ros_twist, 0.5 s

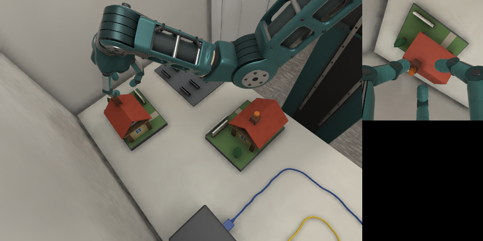R 476 -320 1014, 15 -14 -98, -10 98 -16, 43, tips 0 -30 152, 25 15 152, -25 15 152. Base. Camera 493 116 1464, -17 -46 -87, -83 55 -13

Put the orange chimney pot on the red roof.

twist: {linear: {x: -0.202, y: 0.059, z: 0.018}, angular: {x: -0.46, y: -0.45, z: 0.00}}
gripper: {position: 0.080}
thumb: {thumb_x: 0.000, thumb_y: -0.023, thumb_z: 0.000}
index: {index_x: 0.019, index_y: 0.011, index_z: 0.000}
middle: {middle_x: -0.019, middle_y: 0.010, middle_z: 0.000}
cmd_vel: {linear: {x: 0.000, y: 0.000}, angular: {z: 0.000}}
